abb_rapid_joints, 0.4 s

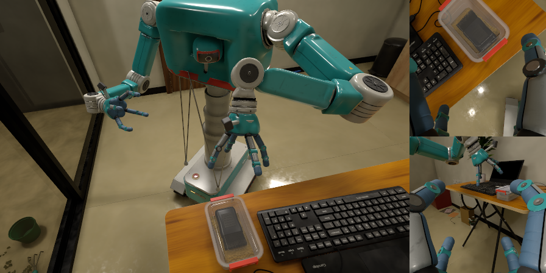R joints 21 17 -8 93 113 -77 64, 429 -83 125, -5 99 12, 67 12 -73, 105, tips 0 -59 123, 59 0 123, 0 59 123, -59 0 123. L joints 46 66 -34 129 -130 102 15, 465 337 142, 49 22 -84, 67 -71 21, 126, tips 0 73 123, 96 0 108, 0 -73 123, -95 0 110. Torso joints 344. Camera 804 476 565, -60 -43 -67, -54 84 -4
T_ROB_R: MoveAbsJ [21.3,16.6,-7.6,93.1,112.6,-76.8,63.5], vmax, fine, tool0;
T_ROB_R: g_MoveTo 104.8;
T_ROB_R: Set_thumb [0.0,-58.9,122.9];
T_ROB_R: Set_index [58.9,0.0,123.3];
T_ROB_R: Set_middle [0.0,59.3,122.9];
T_ROB_R: Set_ring [-59.0,0.0,122.8];
T_ROB_L: MoveAbsJ [46.4,66.1,-34.2,129.2,-129.8,102.0,14.9], vmax, fine, tool0;
T_ROB_L: g_MoveTo 126.1;
T_ROB_L: Set_thumb [0.0,73.1,123.4];
T_ROB_L: Set_index [96.2,0.0,108.4];
T_ROB_L: Set_middle [0.0,-72.8,123.3];
T_ROB_L: Set_ring [-95.0,0.0,109.7];
Set_torso [344.5];

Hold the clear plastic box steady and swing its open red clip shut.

T_ROB_R: MoveAbsJ [21.3,16.6,-7.6,93.1,112.6,-76.8,63.6], vmax, fine, tool0;
T_ROB_R: g_MoveTo 104.7;
T_ROB_R: Set_thumb [0.0,-58.8,122.9];
T_ROB_R: Set_index [58.5,0.0,123.3];
T_ROB_R: Set_middle [0.0,59.3,122.4];
T_ROB_R: Set_ring [-59.7,0.0,122.6];
T_ROB_L: MoveAbsJ [46.2,66.3,-34.1,130.1,-130.0,102.2,15.4], vmax, fine, tool0;
T_ROB_L: Set_thumb [0.0,73.0,123.4];
T_ROB_L: Set_index [96.3,0.0,108.3];
T_ROB_L: Set_middle [0.0,-72.4,123.4];
T_ROB_L: Set_ring [-96.6,0.0,108.2];
